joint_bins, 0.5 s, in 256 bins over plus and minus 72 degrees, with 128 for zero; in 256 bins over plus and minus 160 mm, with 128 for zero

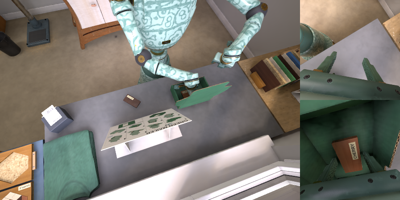R joints 53 -4 -65 58 76 -89 -11, 475 75 30, 1 25 -97, -100 0 0, 72. L joints 70 47 -84 103 129 -137 64, 378 293 140, -32 30 -90, 70 71 -1, 72. Torso joints 390. Base. Camera 766 -306 872, -35 11 -93, 29 96 0

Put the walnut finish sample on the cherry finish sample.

129 130 129 134 131 123 133 166 128 128 128 128 128 128 128 166 128 128 128 128
